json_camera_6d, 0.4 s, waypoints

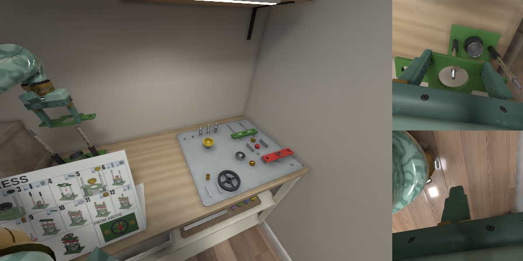R 305 809 509, 11 67 73, 91 -36 19, 0. L -507 -32 512, 0 79 61, -95 19 -25, 79. Base. Head 20 38. Camera 1417, 0 -79 -61
{"right": {"position": [0.305, 0.809, 0.509], "rotation": [-0.391, -0.649, 0.652, 0.914, -0.360, 0.190], "gripper": 0.000}, "left": {"position": [-0.507, -0.032, 0.512], "rotation": [0.315, 0.583, -0.749, -0.949, 0.192, -0.250], "gripper": 0.079}, "base": [0.000, 0.000, 0.000], "head": [0.348, 0.662]}

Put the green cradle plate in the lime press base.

{"right": {"position": [0.305, 0.809, 0.509], "rotation": [-0.391, -0.650, 0.652, 0.914, -0.358, 0.191], "gripper": 0.000}, "left": {"position": [-0.506, -0.033, 0.512], "rotation": [0.315, 0.584, -0.748, -0.949, 0.190, -0.252], "gripper": 0.069}, "base": [-0.021, 0.018, 0.043], "head": [0.348, 0.662]}
